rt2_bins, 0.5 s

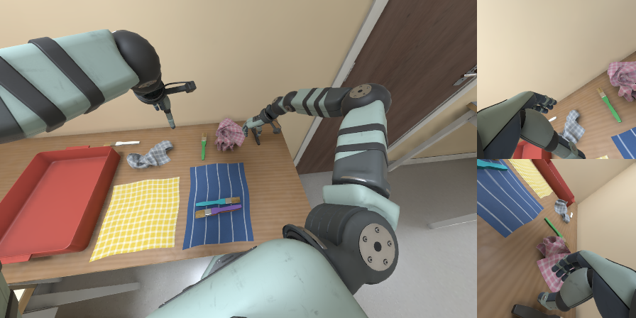R 560 -346 74, 7 -3 -100, 57 82 1, 40, tips 12 13 105, 17 65 105, 3 66 105, -11 66 102. L 561 -29 316, 0 0 -100, -100 0 0, 81, tips 13 10 103, 18 -89 104, 3 -89 105, -11 -90 102. Base. Head -28 55. Camera 118 -37 641, 50 -27 -82, -47 -88 0

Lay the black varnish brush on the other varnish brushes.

0 148 92 121 127 128 182 129 128 128 128 128 128 128 128 128 128 128 128 128 128 128 128 128 128 128 0 128 128 128 128 128 128 128 128 128 128 128 128 128 128 128 128 128
